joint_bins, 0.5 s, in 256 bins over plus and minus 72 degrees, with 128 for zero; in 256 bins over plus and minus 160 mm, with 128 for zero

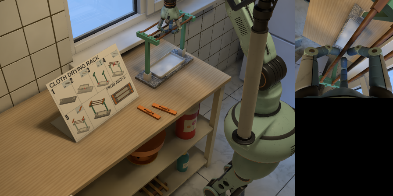R joints 6 30 82 -2 63 -8, 555 -67 277, -1 -5 -100, 100 5 -1, 20, tips 0 -19 132, 15 9 132, -15 9 132. Torso joints 317. Base. Camera -475 1180 1289, 51 -54 -67, -72 -69 0

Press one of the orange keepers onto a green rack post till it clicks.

128 127 128 128 129 128 50 128 125 128 129 129 128 125 129 128 128 128 128 128
